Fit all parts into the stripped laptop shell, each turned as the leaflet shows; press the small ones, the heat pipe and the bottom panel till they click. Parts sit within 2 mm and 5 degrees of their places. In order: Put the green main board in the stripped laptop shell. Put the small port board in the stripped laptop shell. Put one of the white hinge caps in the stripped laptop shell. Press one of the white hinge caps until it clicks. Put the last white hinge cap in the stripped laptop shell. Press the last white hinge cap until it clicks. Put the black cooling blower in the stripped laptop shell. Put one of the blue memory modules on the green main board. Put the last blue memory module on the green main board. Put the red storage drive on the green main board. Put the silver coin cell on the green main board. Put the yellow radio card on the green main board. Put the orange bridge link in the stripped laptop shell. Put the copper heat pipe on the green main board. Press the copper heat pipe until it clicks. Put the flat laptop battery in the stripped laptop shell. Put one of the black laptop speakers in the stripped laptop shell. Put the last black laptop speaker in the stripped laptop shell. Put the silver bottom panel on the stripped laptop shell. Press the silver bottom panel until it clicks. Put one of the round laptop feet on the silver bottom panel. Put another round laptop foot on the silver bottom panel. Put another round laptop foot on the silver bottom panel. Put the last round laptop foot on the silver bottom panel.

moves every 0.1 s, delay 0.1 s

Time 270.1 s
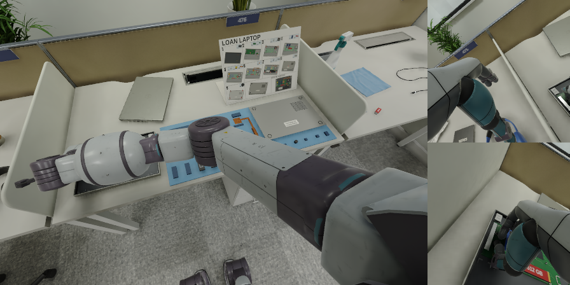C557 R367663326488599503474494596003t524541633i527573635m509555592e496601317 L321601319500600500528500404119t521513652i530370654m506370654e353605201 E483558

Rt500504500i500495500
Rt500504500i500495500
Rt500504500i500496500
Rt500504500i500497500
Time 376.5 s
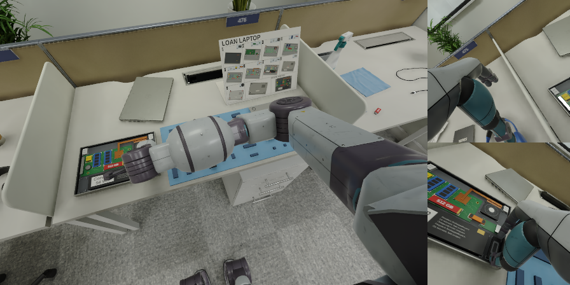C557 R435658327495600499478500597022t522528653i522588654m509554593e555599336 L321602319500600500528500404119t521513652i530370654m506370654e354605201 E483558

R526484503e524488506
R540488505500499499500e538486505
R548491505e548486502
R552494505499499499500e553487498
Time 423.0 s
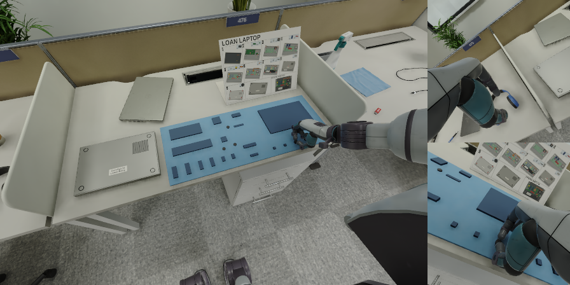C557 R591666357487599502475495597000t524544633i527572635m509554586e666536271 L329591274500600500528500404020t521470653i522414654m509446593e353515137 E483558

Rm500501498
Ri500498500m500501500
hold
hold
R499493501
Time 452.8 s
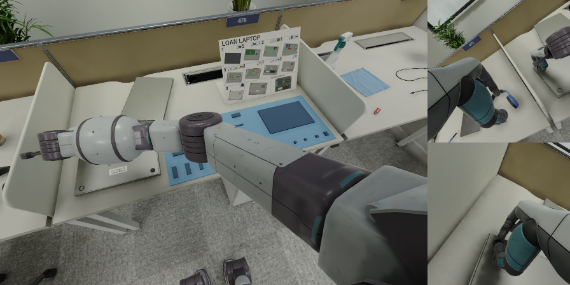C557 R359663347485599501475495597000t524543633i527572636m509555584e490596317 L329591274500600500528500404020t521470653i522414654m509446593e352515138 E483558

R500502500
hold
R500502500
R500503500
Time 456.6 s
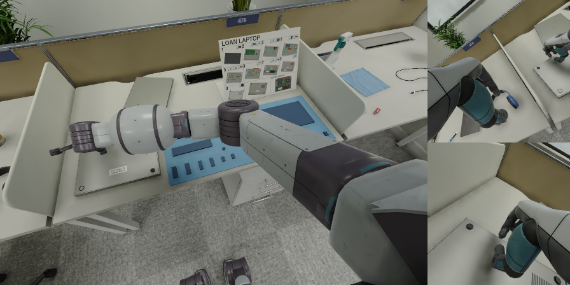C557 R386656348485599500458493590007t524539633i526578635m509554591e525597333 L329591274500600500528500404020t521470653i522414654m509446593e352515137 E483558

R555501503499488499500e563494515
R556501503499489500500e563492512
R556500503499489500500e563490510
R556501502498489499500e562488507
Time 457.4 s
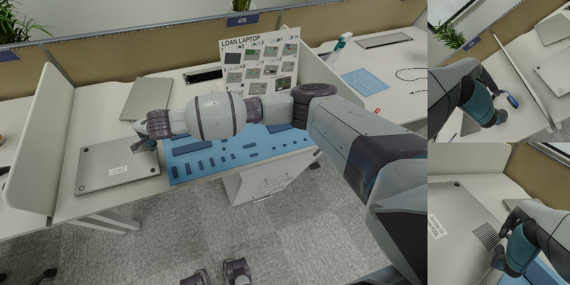C557 R432657350487599496431494572007t524539633i526578635m509554592e577588339 L329591274500600500528500404020t521470653i522414654m509446593e352515138 E483558

R555500503499489500500
R556501503499489499500
R556501503499488499500e552471491
R556501502499488500500e549468490
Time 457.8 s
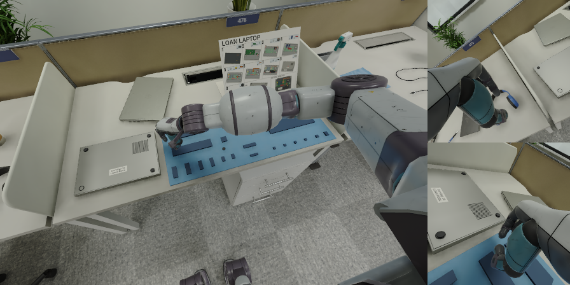C557 R456657351488599494421494560007t524539633i526578635m509554592e599578335 L329591274500600500528500404020t521470653i522414654m509446593e352515137 E483558

R555500503499489500500e546467488
R556501503499489500500e544467486
R556501503499489500500e538464487
R556503502499489499500
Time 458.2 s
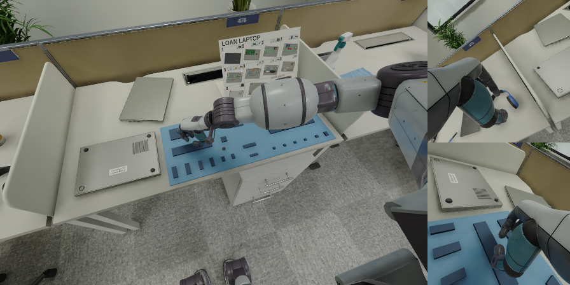C557 R479657352489599493412494547007t524539633i526578635m509554592e618565330 L329591274500600500528500404020t521470653i522414654m509446593e352515138 E483558

R554503503499489499500
R551506502498490500500
R546508503498491500500
R533512502499493500500
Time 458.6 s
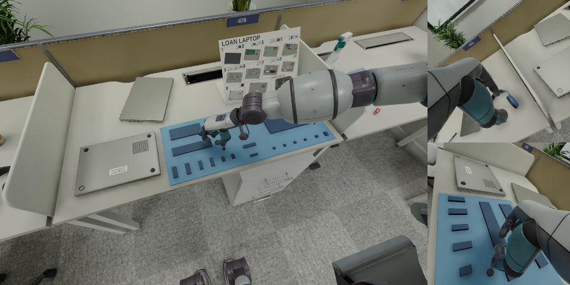C557 R501659352490599491406494533007t524539633i526578635m509554592e630552324 L329591274500600500528500404020t521470653i522414654m509446593e352515138 E483558

R520515502499495499500
R509511501499497499500e500498501
R503504501e498497502
hold
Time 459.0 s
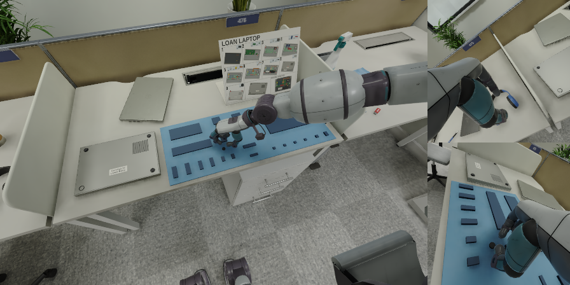C557 R509663353491599490404494527007t524539633i526578635m509554592e631551323 L329591274500600500528500404020t521470653i522414654m509446593e352515138 E483558

hold
Rt500501500i500498500
R501501499500504500500
R500501498500508500500t501504499i501496499m500500498
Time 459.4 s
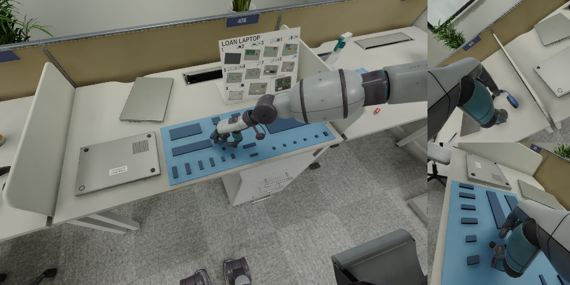C557 R509664353492599490404495528006t524539633i526577635m509554592e631551323 L329592274500600500528500404020t521470653i522414654m509446593e352515138 E483558

R500501497500509500500t500499500i500499500m500501501
R500501498500509500500t500502500i500498499m500501500e508508492
R501502497500509500500t500500501i500501501m500500501
R500501498501510500500
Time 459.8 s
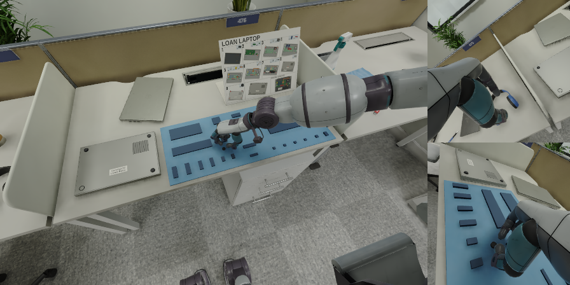C557 R509664352490599490408495540003t524541633i527575635m509555592e633555320 L329591274500600500528500404020t521470653i522414654m509446593e352515138 E483558

R500501498501510500500
R500502498501510500500
R500503498500509500500
R500504498500508500500
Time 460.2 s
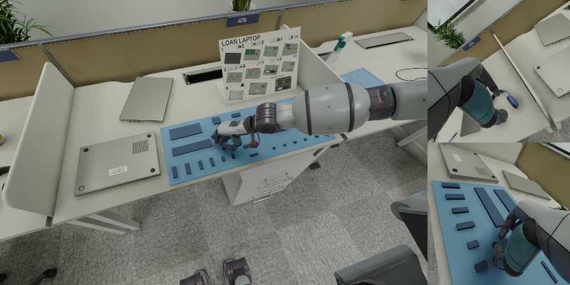C557 R509665351489599492415495553003t524541633i527576636m509554593e636561315 L329591274500600500528500404020t521470653i522414654m509446593e352515138 E483558

R500504499501506500500
R500506499
R500506499
R500505500
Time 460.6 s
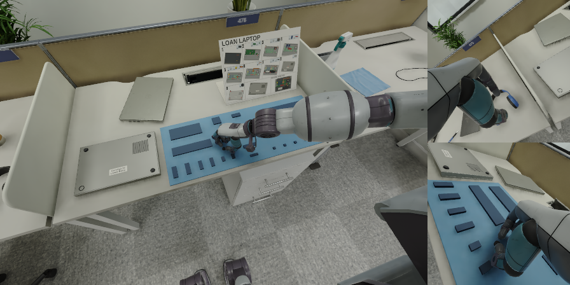C557 R509667350489599493419495558003t524541633i527576636m509554593e637564313 L329591274500600500528500404020t521470653i522414654m509446593e352515138 E483558

R500504500
R500503500
R500500500
hold
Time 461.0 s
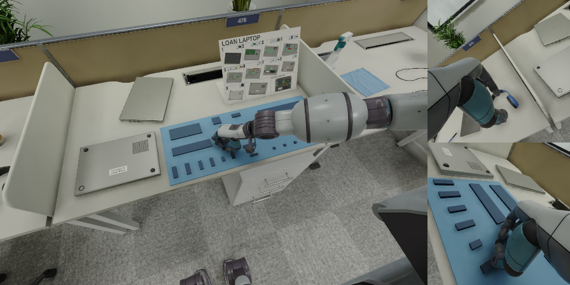C557 R509668350489599493419495558003t524541633i527576636m509554593e636565313 L329591274500600500528500404020t521470653i522414654m509446593e352515138 E483558

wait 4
Ri500499500
Rt500504500i500496500
Rt500505500i501494500
Ri501494500
Rt500500499i500499499
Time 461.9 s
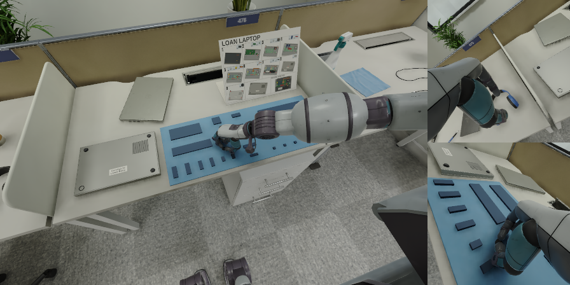C557 R509668350489599493419495558000t524544634i527572637m509554593e637565313 L329591274500600500528500404020t521470653i522414654m509446593e352515138 E483558

Rt500502498i500497497m500500498
Rt500503498m500499496
Rt500504498i500497498
Ri501496498m500500496
Rm500500496
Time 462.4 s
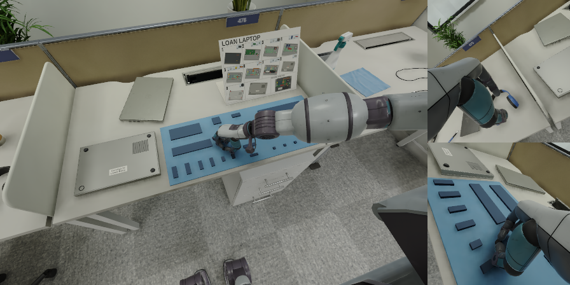C557 R509668350489599493419495558000t524543633i527572635m509553588e637565313 L329591274500600500528500404020t521470653i522414654m509446593e352515138 E483558

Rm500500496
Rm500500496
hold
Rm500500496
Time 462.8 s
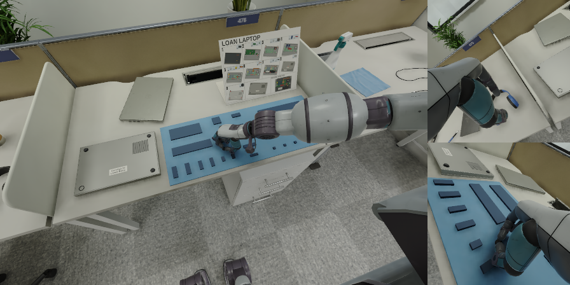C557 R509668350489599493419495558000t524543633i527572635m509554583e637565313 L329591274500600500528500404020t521470653i522414654m509446593e352515138 E483558

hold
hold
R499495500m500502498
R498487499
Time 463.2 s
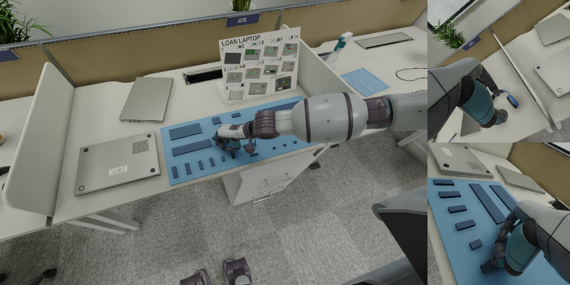C557 R509667350489599493419495558000t524543633i527572635m509554580e637565313 L329591274500600500528500404020t521470653i522414654m509446593e352515138 E483558

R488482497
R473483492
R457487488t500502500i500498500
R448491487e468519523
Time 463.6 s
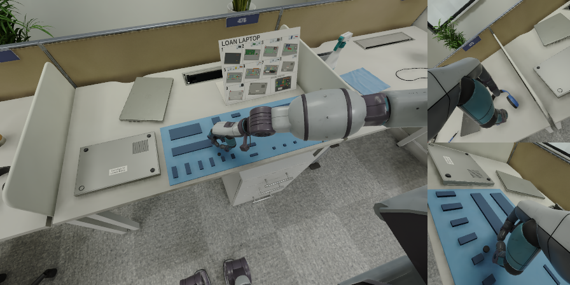C557 R498660348489599493419494558000t524547632i528568633m509556579e632567317 L329591274500600500528500404020t521470653i522414654m509446593e352515138 E483558

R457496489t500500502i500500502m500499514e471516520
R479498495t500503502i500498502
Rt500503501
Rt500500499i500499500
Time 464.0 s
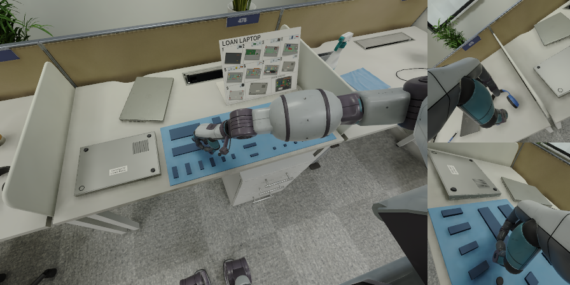C557 R487659345489599493419495558000t524549634i528566636m509554592e625571322 L329592274500600500528500404020t521470653i522414654m509446593e353515138 E483558

R503500500500497500500t500500499i500500499
R507500500500491500500t500497499i500503499
R511499501500486500500t500495500i499507500
R514498502500484500500t500493500i499508500
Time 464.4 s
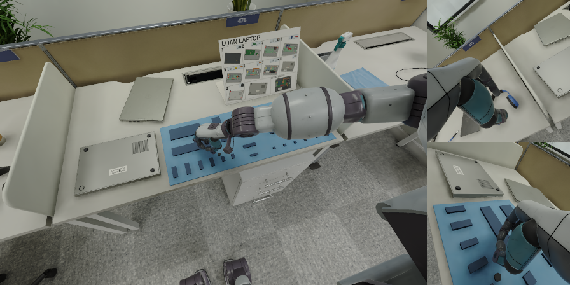C557 R490659345490599493413495549000t524546633i527570635m509555593e626566323 L329591274500600500528500404020t521470653i522414654m509446593e352515138 E483558

R514497502499483500500
R515498501499483500500
R514498502499483500500e495465513
R514499502499483500500
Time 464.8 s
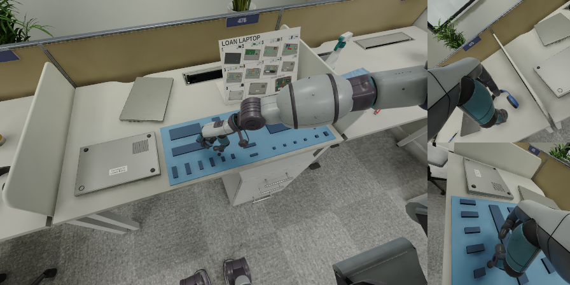C557 R496658345492599490404495526004t524541633i527575635m509555593e626554327 L329591274500600500528500404020t521470653i522414654m509446593e352515138 E483558

R514500503499483500500
R513503502499483500500
R511506501499484500500
R507510501499485500500
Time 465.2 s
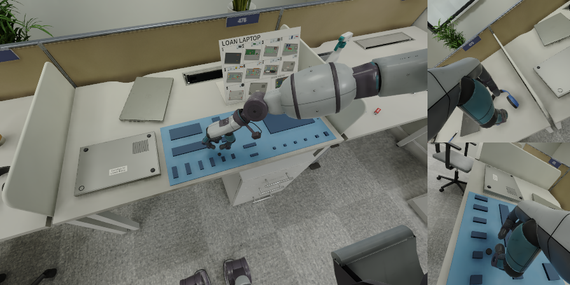C557 R502659346494599489400494502004t524541633i527575635m509555593e625550328 L329591274500600500528500404020t521470653i522414654m509446593e352515138 E483558

R504512500499489500500
R501507500499494500500e496505502
R500502500
hold
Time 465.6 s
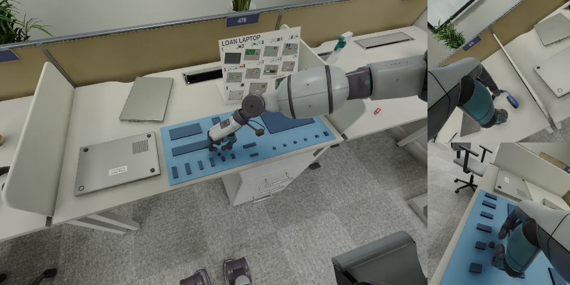C557 R503662346495599487401494492004t524541633i527575635m509555593e624553328 L329591274500600500528500404020t521470653i522414654m509446593e352515137 E483558

hold
hold
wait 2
R501500501
hold
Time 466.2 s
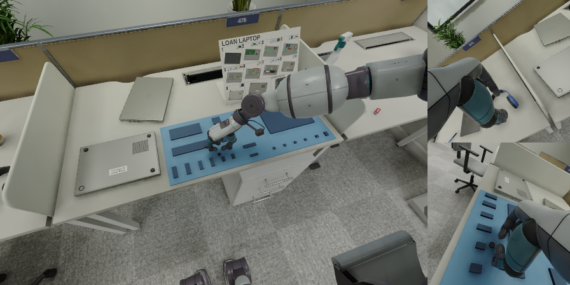C557 R503662346496599487400494492004t524541633i527575635m509555593e624553329 L329591274500600500528500404020t521470653i522414654m509446593e352515138 E483558

hold
hold
R500501499
R500501498
R500502496
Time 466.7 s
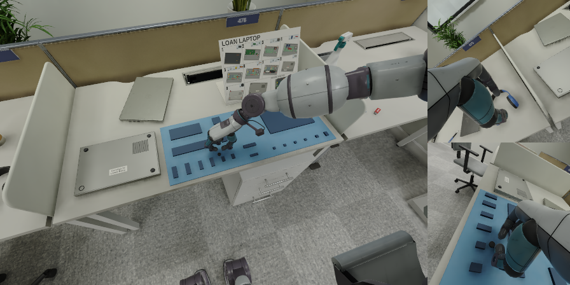C557 R503663346496599487400494492004t524541633i527575635m509555593e624553328 L329591274500600500528500404020t521470653i522414654m509446593e352515138 E483558

R500503496
R500504496
R500504497
R500504497
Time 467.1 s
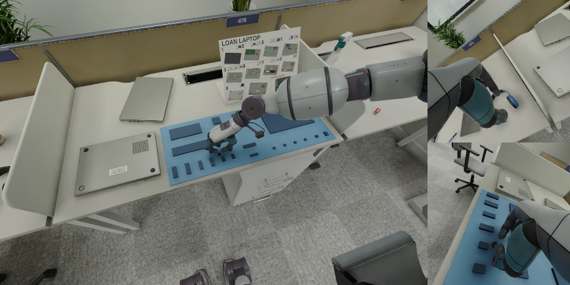C557 R503664344496599487400494492004t524541633i527575635m509555593e624554328 L329591274500600500528500404020t521470653i522414654m509446593e352515138 E483558

R500504498
R500504499
R500505500
R500505500
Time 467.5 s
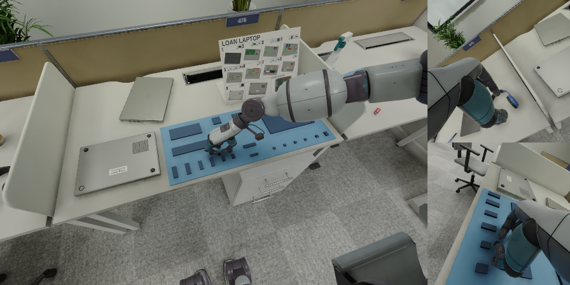C557 R503666344496599487400494492004t524541633i527575635m509555593e623555328 L329591274500600500528500404020t521470653i522414654m509446593e352515138 E483558

R500505500
R500504501
R500503500
hold
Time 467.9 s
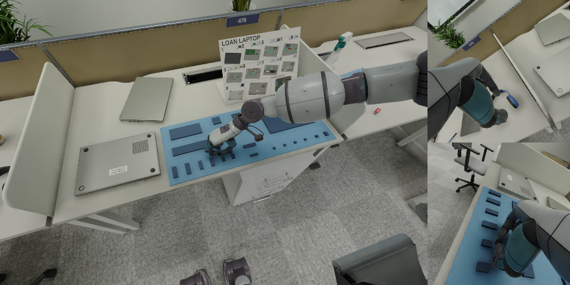C557 R503668344496599487400494492004t524541633i527575635m509555593e623556328 L329591274500600500528500404020t521470653i522414654m509446593e352515138 E483558

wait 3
Rt500502500i500499500
Rt500505500i500496500
Rt500506500i500495500
Ri501495500
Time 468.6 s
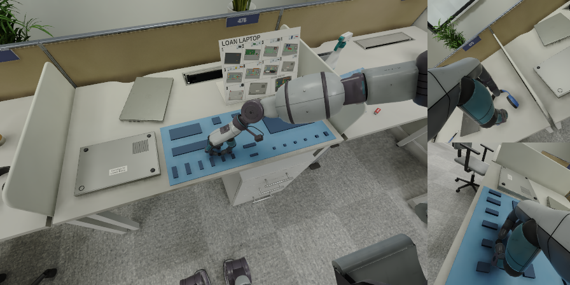C557 R503668344496599487400494492000t524544633i527573635m509555593e623556328 L329591274500600500528500404020t521470653i522414654m509446593e352515138 E483558

Rt500500499i500499499
Rt501502498i501497498m500500497
Rm500499496
Rt501504498i501496498m500499496
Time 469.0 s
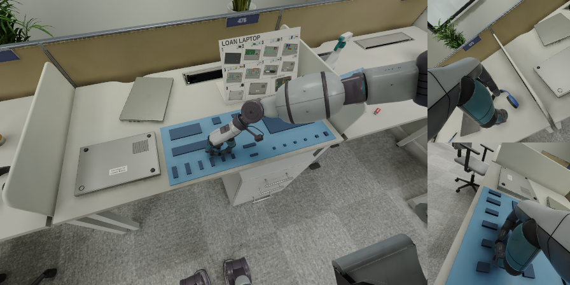C557 R503668344496599487400494492000t524543633i527572635m509555591e623556328 L329591274500600500528500404020t521470653i522414654m509446593e352515138 E483558

Rm500500496
Rm500500496
Rm500500496
hold
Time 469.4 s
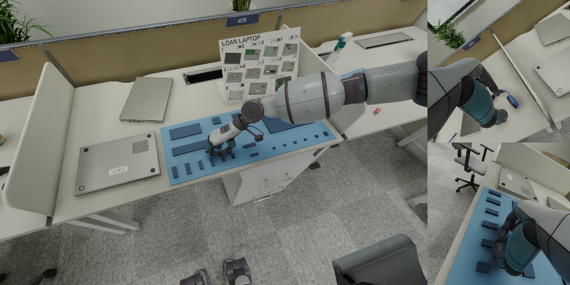C557 R503668344496599487400494492000t524543633i527572635m509554586e623556328 L329591274500600500528500404020t521470653i522414654m509446593e352515138 E483558

Rm500500496
hold
Rm500500496
hold
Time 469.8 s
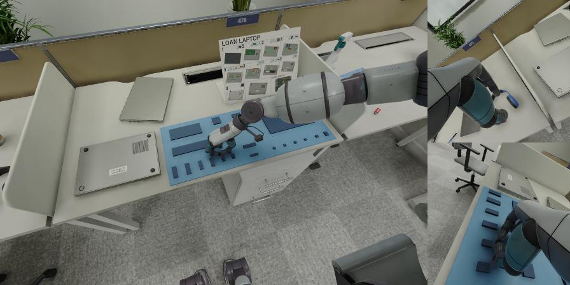C557 R503668344496599487400494492000t524543633i527572635m509554581e623556328 L329591274500600500528500404020t521470653i522414654m509446593e352515138 E483558

R499494500m500501498
R497486500500501500500
R485482499500502500500e493487508 L500500500
R471484497500502500500e480487517
